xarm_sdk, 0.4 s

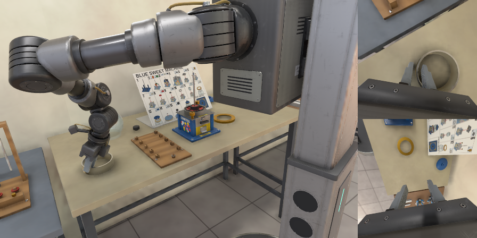R 425 -401 382, 19 -8 -98, 98 1 19, 51. L 501 425 37, 37 26 -89, 57 -82 0, 22. Base. Camera -277 669 497, 69 -62 -37, -68 -73 -7
right.set_servo_cartesian([425.0, -400.9, 382.0, 168.8, 4.7, 89.7])
right.set_gripper_position(392)
left.set_servo_cartesian([500.6, 424.5, 37.1, -179.8, -27.0, 34.9])
left.set_gripper_position(169)
base.move(0.0, 0.0, 0.0)

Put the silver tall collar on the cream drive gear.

right.set_servo_cartesian([425.1, -401.1, 381.9, 168.7, 4.7, 89.7])
left.set_servo_cartesian([500.4, 424.4, 37.0, -179.9, -27.0, 34.9])
left.set_gripper_position(0)
